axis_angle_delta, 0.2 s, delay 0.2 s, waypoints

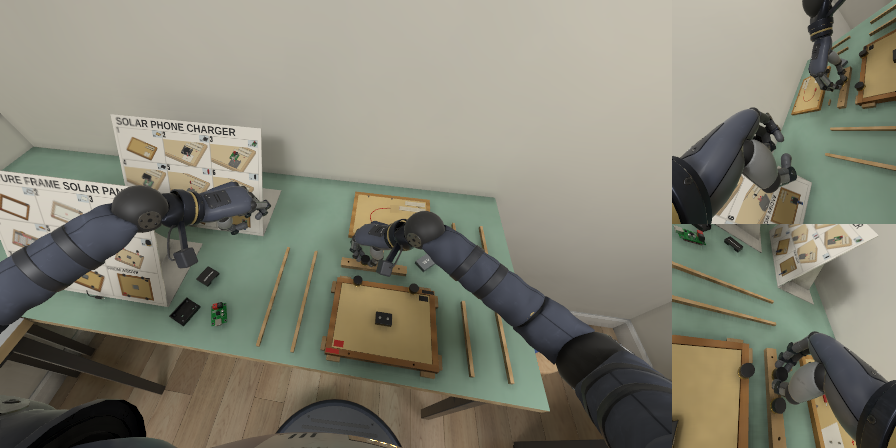R 506 -28 59, 1 0 -100, 55 84 1, 17, tips 16 30 124, 24 61 126, 6 62 125, -10 42 57, -22 42 51. L 494 231 190, 33 -9 -94, -57 78 -27, 10, tips 18 -29 106, 18 -65 107, 7 -43 74, -10 -40 66, -21 -39 59. Base. Camera 126 8 678, 62 6 -79, 10 -99 0

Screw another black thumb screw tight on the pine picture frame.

right position: -7.9 1.0 1.1; rotation: -0.32 0.94 -0.16 0.2; gripper: 0.2; thumb: 0.1 1.3 -0.4; index: -0.1 -0.6 -0.2; middle: 0.0 -0.7 -0.3; ring: 0.0 0.1 -0.1; little: 0.0 0.0 0.0
left position: -0.1 0.0 0.0; gripper: 1.1; thumb: 0.0 0.1 0.0; index: 0.0 0.0 0.0; middle: 0.0 -0.1 -0.1; ring: 0.0 -0.1 -0.1; little: 0.0 0.0 0.0
base: 0.0 0.0 0.0
